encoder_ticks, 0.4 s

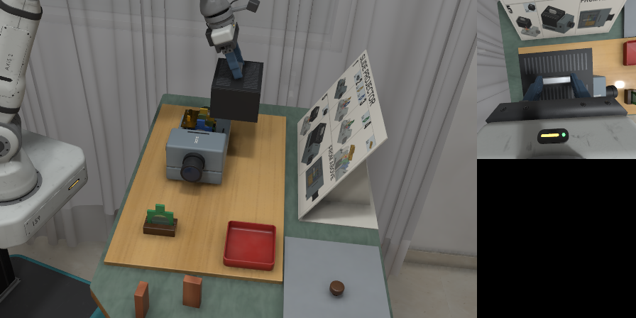R joints -40 15 87 -11 57 27, 530 353 1109, 37 11 -92, 30 -96 0, 55. Torso joints 409. Camera 935 -784 1746, -25 75 -61, 93 37 7
1589,2215,3042,1928,2702,2356,55,409

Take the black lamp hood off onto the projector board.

1611,2330,3005,1926,2613,2344,46,409
